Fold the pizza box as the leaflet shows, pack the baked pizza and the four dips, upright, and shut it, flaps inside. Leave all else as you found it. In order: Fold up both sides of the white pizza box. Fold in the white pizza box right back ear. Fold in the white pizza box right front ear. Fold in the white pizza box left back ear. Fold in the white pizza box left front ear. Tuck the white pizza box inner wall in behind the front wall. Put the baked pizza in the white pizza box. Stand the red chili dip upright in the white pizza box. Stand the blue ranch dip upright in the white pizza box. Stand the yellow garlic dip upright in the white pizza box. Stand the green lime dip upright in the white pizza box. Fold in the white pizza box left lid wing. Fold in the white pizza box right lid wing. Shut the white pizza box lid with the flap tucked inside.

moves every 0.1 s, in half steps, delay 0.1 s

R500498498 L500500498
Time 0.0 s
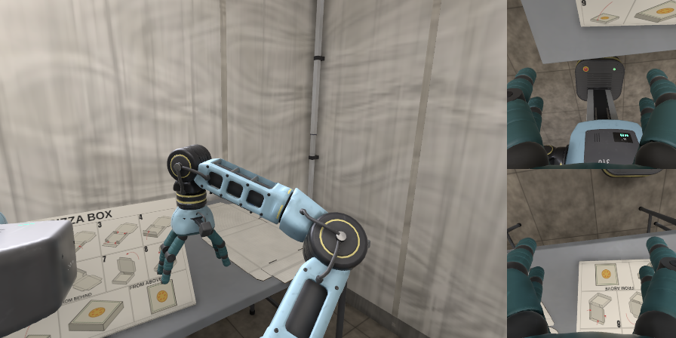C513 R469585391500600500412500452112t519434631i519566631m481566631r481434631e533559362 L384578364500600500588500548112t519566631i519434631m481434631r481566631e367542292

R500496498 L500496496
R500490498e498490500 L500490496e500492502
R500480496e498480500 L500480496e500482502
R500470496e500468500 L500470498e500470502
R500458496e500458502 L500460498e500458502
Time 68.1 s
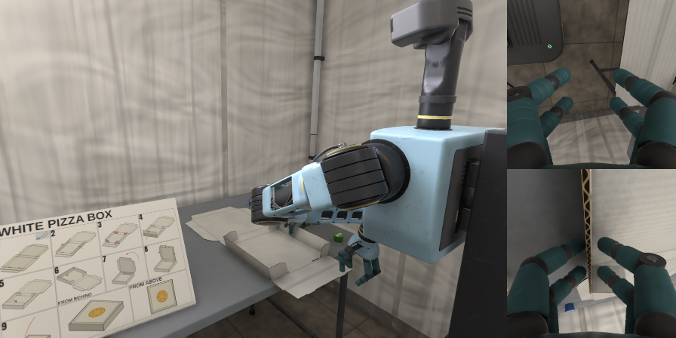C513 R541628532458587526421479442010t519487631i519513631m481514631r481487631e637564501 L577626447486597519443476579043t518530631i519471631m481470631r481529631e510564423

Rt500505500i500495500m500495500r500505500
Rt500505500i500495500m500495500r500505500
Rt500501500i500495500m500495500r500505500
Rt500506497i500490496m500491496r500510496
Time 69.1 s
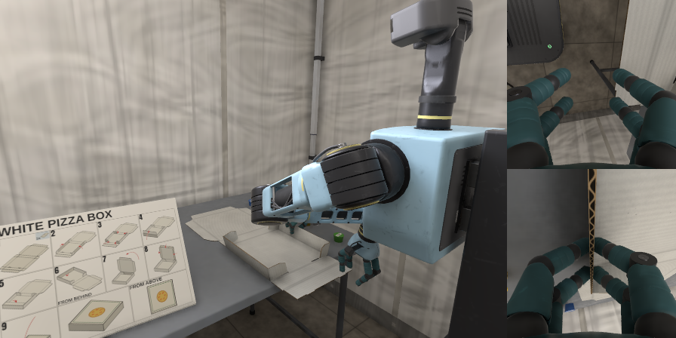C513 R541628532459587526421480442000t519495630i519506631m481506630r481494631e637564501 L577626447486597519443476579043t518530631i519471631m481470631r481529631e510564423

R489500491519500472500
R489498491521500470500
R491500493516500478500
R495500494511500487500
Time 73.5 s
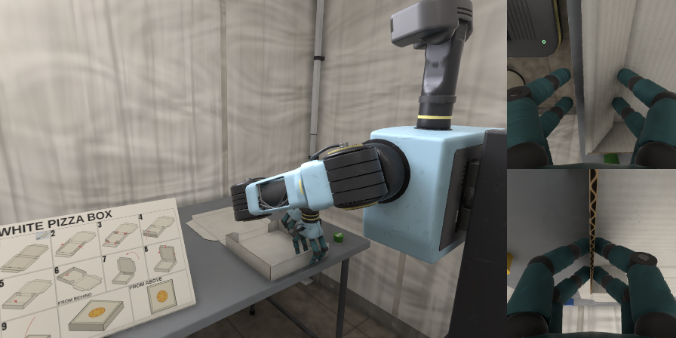C513 R540628531475589538419502441000t519494630i519506631m481506630r481494631e628563501 L548629477506600506442498581049t518535632i519471631m481470631r481532631e499559417

L451512453514500477500t500491498
L466510463
Lm500503499r500496499
L495504486r500498500
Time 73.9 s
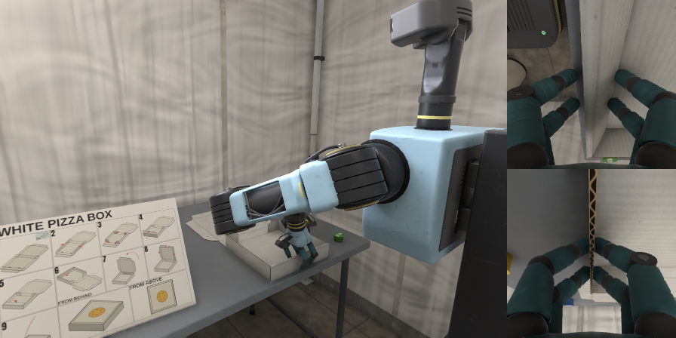C513 R540628530475589538419502441000t519494630i519506631m481506630r481494631e628563501 L541631471517598514442499581036t518531630i519478629m481479630r481527630e489561404

Lt501493500i500504500m500503500r500495500
hold
Lt501495500i500501500m500501500r500497500
Lt500497500i500498501m500498501r499500500
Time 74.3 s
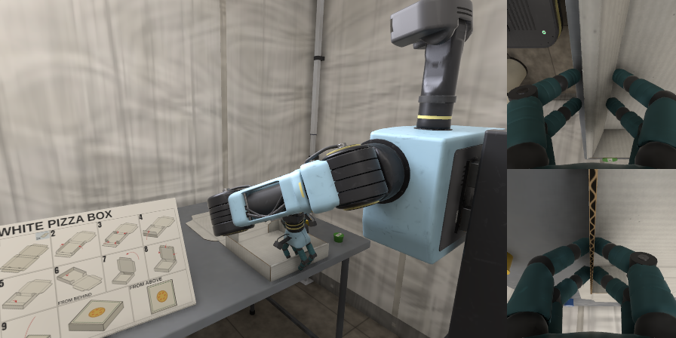C513 R540628530475589538419502441000t519495630i519506631m481506630r481494631e628563501 L540631471518597514442499581031t518528631i519482629m481481629r481525630e488561402

Rt500525483i500460464m500463469r500539465 Lt500499500i500496501m500496501r500502500
Rt500513493i500477486m500479488r500522486 Lt500495499i500501500m500501500r500497500
Rt500499500i500501500m500501500r500499500 L503502494r500496499
Rt500498500i500502500m500502500r500498500
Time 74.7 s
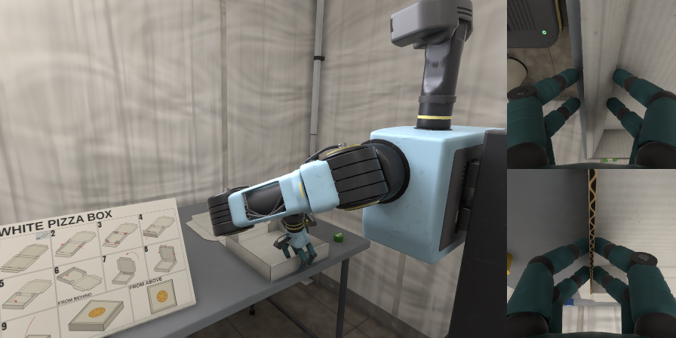C513 R540628530475589538419502441000t519494630i519507631m481506630r481493631e628563501 L540631471518597514442499581033t518529631i519480630m481480630r481525630e488561402

Rt500496500i500504500m500504500r500496500
Rt500488500i500512500m500511500r500488500
Rt500484501i500516499m500517500r500484500 Lt500494499i500504499m500504499r500494499
Rt500488501m500514500r500487500 Lt500494499i500505499m500505499r500494499
